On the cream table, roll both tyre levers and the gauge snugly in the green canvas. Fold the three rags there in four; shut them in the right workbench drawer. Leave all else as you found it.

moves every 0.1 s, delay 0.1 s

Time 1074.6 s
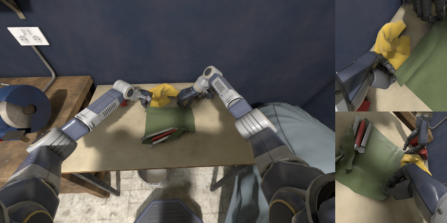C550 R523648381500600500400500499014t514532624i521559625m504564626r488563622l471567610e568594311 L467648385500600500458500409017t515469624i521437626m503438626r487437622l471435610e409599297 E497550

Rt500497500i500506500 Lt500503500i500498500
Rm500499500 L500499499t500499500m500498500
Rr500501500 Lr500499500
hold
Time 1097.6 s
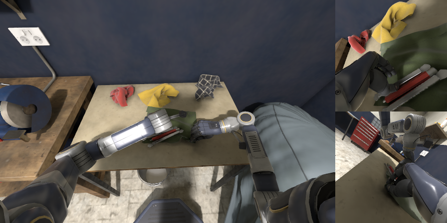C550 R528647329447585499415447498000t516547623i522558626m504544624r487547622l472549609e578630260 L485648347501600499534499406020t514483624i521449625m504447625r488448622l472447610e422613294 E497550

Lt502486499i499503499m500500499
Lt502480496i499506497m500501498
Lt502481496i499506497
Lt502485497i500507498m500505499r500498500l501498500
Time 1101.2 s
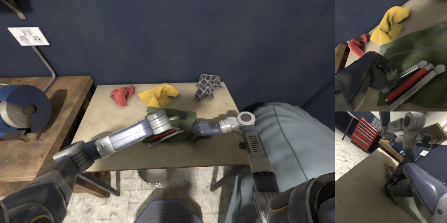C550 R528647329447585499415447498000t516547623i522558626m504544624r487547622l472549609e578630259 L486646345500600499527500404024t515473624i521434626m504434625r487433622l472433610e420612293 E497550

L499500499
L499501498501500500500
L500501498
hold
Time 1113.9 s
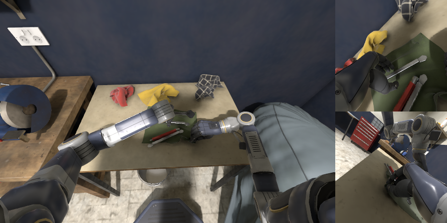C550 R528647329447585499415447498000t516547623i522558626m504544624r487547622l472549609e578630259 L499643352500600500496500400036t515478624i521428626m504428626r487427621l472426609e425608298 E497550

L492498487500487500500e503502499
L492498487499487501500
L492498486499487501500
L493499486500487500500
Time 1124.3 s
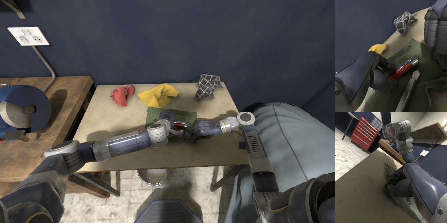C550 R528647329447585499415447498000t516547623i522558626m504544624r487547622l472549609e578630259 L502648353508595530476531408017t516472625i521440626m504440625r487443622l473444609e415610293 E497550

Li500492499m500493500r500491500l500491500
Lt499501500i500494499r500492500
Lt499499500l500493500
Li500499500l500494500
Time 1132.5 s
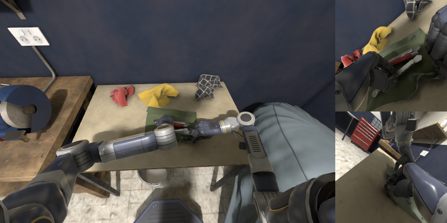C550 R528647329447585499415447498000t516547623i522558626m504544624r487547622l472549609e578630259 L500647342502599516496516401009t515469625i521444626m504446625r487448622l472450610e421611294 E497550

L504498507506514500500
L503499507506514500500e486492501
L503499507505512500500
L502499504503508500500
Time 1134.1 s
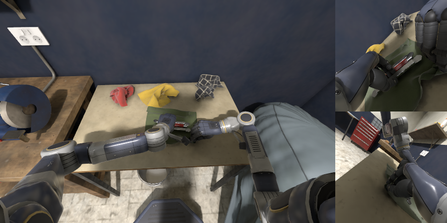C550 R528647329447585499415447498000t516547623i522558626m504544624r487547622l472549609e578630259 L502648347509596528473530408009t515469625i521444626m504446625r487448622l472450610e413609292 E497550

hold
L500499499
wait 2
Lt500491498i500505498m500502499r500501500
L500500499t499500500i500501500m500501500r500501500
Lt500501500i500498500m500498500r500498500l500498500
Lt500502500i500497500m500497500r500497500l500497500
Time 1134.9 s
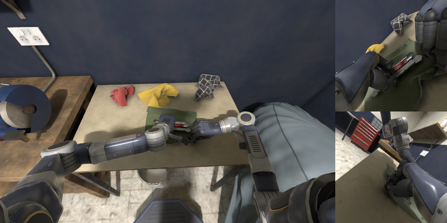C550 R528647329447585499415447498000t516547623i522558626m504544624r487547622l472549609e578630259 L502648347509596528473530408011t515471625i521444626m504446626r487448622l472450610e413609292 E497550

Lt500503500i500496500m500495500r500495500l500495500
L499499499t500504500i500492500m500492500r500492500l500492500
Lt500500499m500493500r500491500l500488500
Lt500498500i500496500r500492500l500492500
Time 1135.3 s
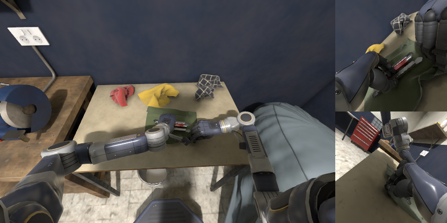C550 R528647329447585499415447498000t516547623i522558626m504544624r487547622l472549609e578630259 L502648347509596528473530408020t515474625i521438626m504439625r487442622l472443610e413609292 E497550

Lt500497500i500499500l500493500
Li500500499
hold
hold
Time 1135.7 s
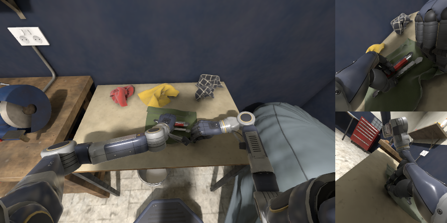C550 R528647329447585499415447498000t516547623i522558626m504544624r487547622l472549609e578630259 L502648347509596528473530408020t515471625i521436625m504437625r487435622l472434610e413609292 E497550

L500496499499501501500
L500490499497502501500
L499486498495503501500
L498484498494503502500
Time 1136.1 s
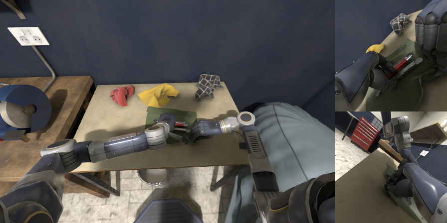C550 R528647329447585499415447498000t516547623i522558626m504544624r487547622l472549609e578630259 L502644346508597524470525408020t515471625i521436625m504436625r487435622l472434610e412606294 E497550

L499487499496502502500
L500494499e499492505
hold
hold
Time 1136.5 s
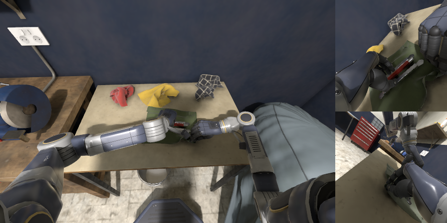C550 R528648329447585499415447498000t516547623i522558626m504544624r487547622l472549609e578630259 L502641346507598520468521408020t515471625i521436625m504436625r487435622l472434610e412603297 E497550

hold
L499499499
L498499498499502500500t500504500i500496501m500496500r500496500l500496500
L494499496499507501500t500508500i500491501m500491500r500491500l500491500
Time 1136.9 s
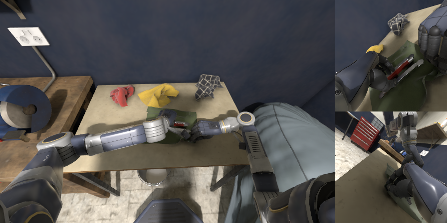C550 R528648329447585499415447498000t516547623i522558626m504544624r487547622l472549609e578630259 L502641346507598519467521408021t515471625i521436625m504435625r487435622l472433610e411603296 E497550

L489499494499513502500i500492500r500492500
L486499493499516502500
L486499493498517502500
L487499493498517502500
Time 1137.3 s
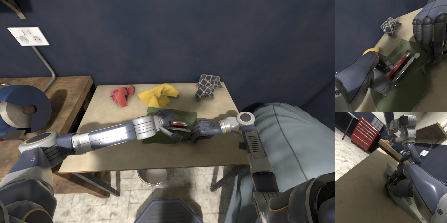C550 R528647329447585499415447498000t516547623i522558626m504544624r487547622l472549609e578630259 L497641343508598516446517417036t515478625i521428625m504427625r487427622l472425610e402597294 E497550

L487499494498517502500t500501500e479472499
L487499493498516503500e481469501
L487499493498516503500e484469501
L487499493498517502500e487467501
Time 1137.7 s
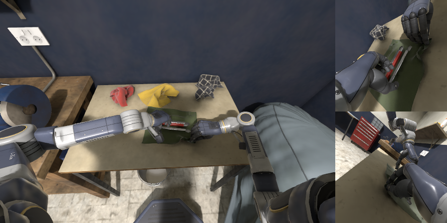C550 R528647329447585499415447498000t516547623i522558626m504544624r487547622l472549609e578630259 L491641341507599511427513433037t515479625i521428625m504427625r487427622l472425610e394585294 E497550

L486499493498517502500e489463502
L487499493498516502500
L487499493498516502500
L487499494498516503500
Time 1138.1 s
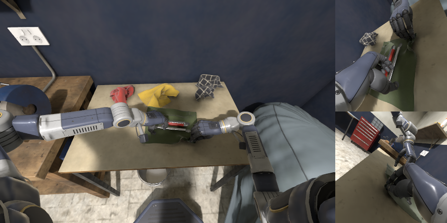C550 R528647329447585499415447498000t516547623i522558626m504544624r487547622l472549609e578630259 L484641338505600507411508456037t515479625i521428625m504427625r487427622l472425610e390571294 E497550

L487500493498516503500
L488500493498517502500
L488499492498517502500e496509494
L488499492498517502500e498508496
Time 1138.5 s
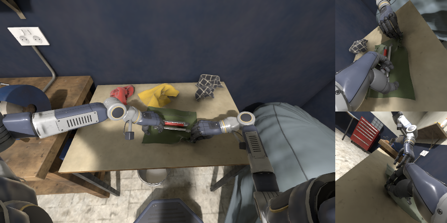C550 R528647329447585499415447498000t516547623i522558626m504544624r487547622l472549609e578630259 L480641335503600503403504476037t515479625i521428625m504427625r487427622l472425610e388571291 E497550

L488499493498517502500e500509498
L488499493498517502500e500506499
L488499493499516502500e501505500
L493499495499510502500
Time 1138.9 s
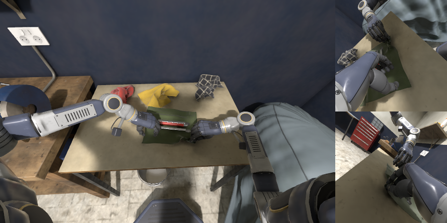C550 R528647329447585499415447498000t516547623i522558626m504544624r487547622l472549609e578630259 L474641332501600500400501501037t515479625i521428625m504427625r487427622l472425610e387574290 E497550

hold
hold
hold
hold
L499500500500492500500t500499500i500501500m500501500r500501500l501501500
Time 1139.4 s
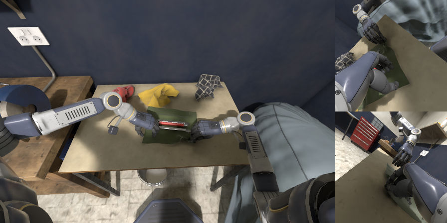C550 R528647329447585499415447498000t516547623i522558626m504544624r487547622l472549609e578630259 L474641332500600500400500504037t515479625i521428625m504427625r487427622l472425610e387574291 E497550

L499501500500485500500
L499501499500482500500
L499501499501481500500e496486497
L499501500501481500500
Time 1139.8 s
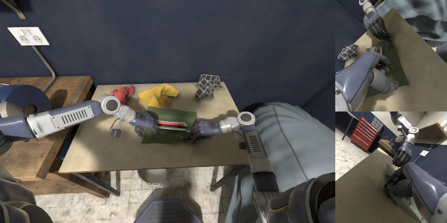C550 R528647329447585499415447498000t516547623i522558626m504544624r487547622l472549609e578630259 L473641332500600500402499478035t515478625i521428625m504428625r487427622l473426610e385570288 E497550

L499501500500482500500
L500501500500482500500
L500501499500482500500e501481504
L500500499500482500500
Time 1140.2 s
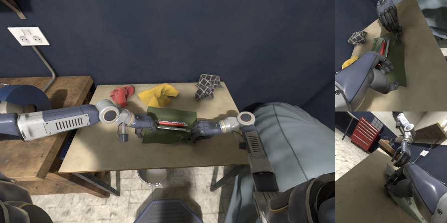C550 R528647329447585499415447498000t516547623i522558626m504544624r487547622l472549609e578630259 L473642333499600500412499453035t515478625i521429625m504428625r487428622l473426610e385563289 E497550

L500500499500482500500
L500501499500482500500
L499501500500482500500
L499501500500482500500e499522497
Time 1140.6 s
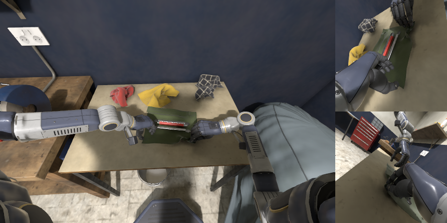C550 R528647329447585499415447498000t516547623i522558626m504544624r487547622l472549609e578630259 L473642333499600499425499433035t515478625i521429625m504428625r487428622l473426610e384565288 E497550

L499501500500481500500
L499501500501481500500
L500501500501482500500e505520501
L500501500500482500500
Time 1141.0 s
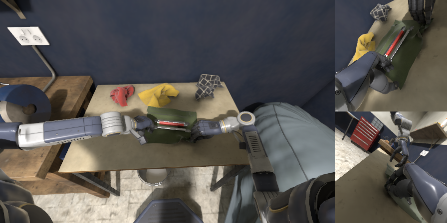C550 R528647329447585499415447498000t516547623i522558626m504544624r487547622l472549609e578630259 L472643333500600500450500413035t515478625i521429625m504428625r487428622l473426610e385575287 E497550

L500501500500482500500
L499501499500482500500
L499500500500482501500
L500501500500482501500e513513510
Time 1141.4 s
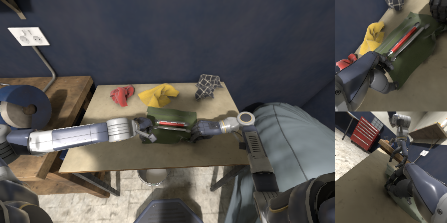C550 R528648329447585499415447498000t516547623i522558626m504544624r487547622l472549609e578630259 L472644334500600500472500404035t515478625i521429625m504428625r487428622l473426610e389583289 E497550

L500502499500483500500
L500503499500490500500
L499505499
L499507499
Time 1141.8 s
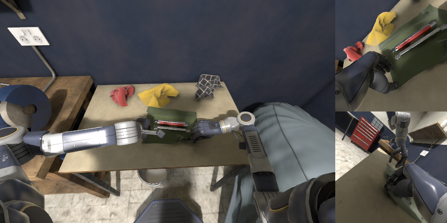C550 R528647329447585499415447498000t516547623i522558626m504544624r487547622l472549609e578630259 L472645334500600500491500400035t515478625i521429625m504428625r487428622l473426610e392587291 E497550

L500507499
L500507499
L500507499
L500506499
